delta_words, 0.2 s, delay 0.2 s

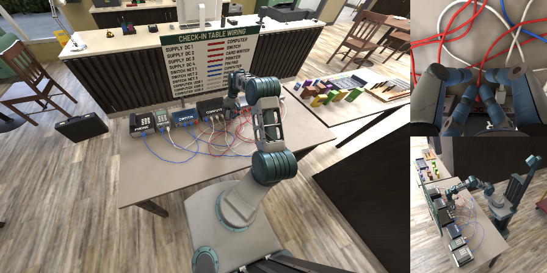R 167 676 670, 1 100 -6, -90 4 43, 22, tips 0 -28 158, 28 0 157, 0 14 159, -14 0 159. Base. Head -17 54. Camera 719, 0 81 59, 100 0 0

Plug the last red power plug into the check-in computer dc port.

R left 1 up 1 away 2 tipaway 0 close 1i500500500m500501500r500500500 B500500500 E500500
